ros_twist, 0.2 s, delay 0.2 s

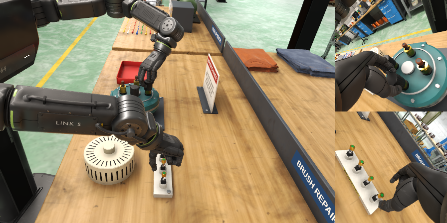R 675 -216 974, 0 0 -100, 81 58 0, 30, tips 13 10 105, 12 69 105, 5 37 62, -9 33 56, -18 33 50. L 540 120 1014, -1 -1 -100, 51 86 -1, 27, tips 13 -17 105, 20 -58 105, 5 -57 106, -8 -34 56, -18 -33 50. Base. Camera 731 -655 1435, -12 82 -56, 98 19 7

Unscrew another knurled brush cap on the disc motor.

right_twist: {linear: {x: 0.000, y: -0.003, z: -0.001}, angular: {x: 0.00, y: 0.00, z: 0.00}}
right_gripper: {position: 0.031}
right_thumb: {thumb_x: 0.000, thumb_y: 0.000, thumb_z: 0.000}
right_index: {index_x: 0.000, index_y: 0.000, index_z: 0.000}
right_middle: {middle_x: 0.000, middle_y: 0.000, middle_z: 0.000}
right_ring: {ring_x: 0.000, ring_y: 0.000, ring_z: 0.000}
right_little: {little_x: 0.000, little_y: 0.000, little_z: 0.000}
left_twist: {linear: {x: -0.002, y: -0.003, z: -0.005}, angular: {x: 0.03, y: 0.02, z: 1.35}}
left_gripper: {position: 0.008}
left_thumb: {thumb_x: 0.001, thumb_y: -0.016, thumb_z: -0.007}
left_index: {index_x: -0.003, index_y: 0.013, index_z: -0.004}
left_middle: {middle_x: 0.001, middle_y: 0.013, middle_z: -0.005}
left_ring: {ring_x: 0.000, ring_y: 0.000, ring_z: 0.000}
left_little: {little_x: 0.000, little_y: 0.000, little_z: -0.005}
cmd_vel: {linear: {x: 0.000, y: 0.000}, angular: {z: 0.00}}
